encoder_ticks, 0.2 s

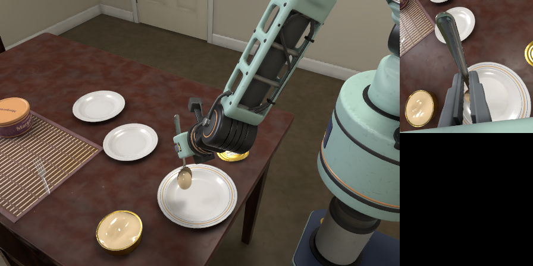R joints -61 44 -2 109 -69 44 -31, 441 389 893, 64 -24 -73, -47 -88 -12, 8. Torso joints 145. Camera 118 844 1445, 38 -64 -67, -86 -51 0
1352,2547,2022,3284,1258,2551,1700,8,145

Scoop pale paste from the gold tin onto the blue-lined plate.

1258,2581,1980,3301,1187,2632,1807,0,145
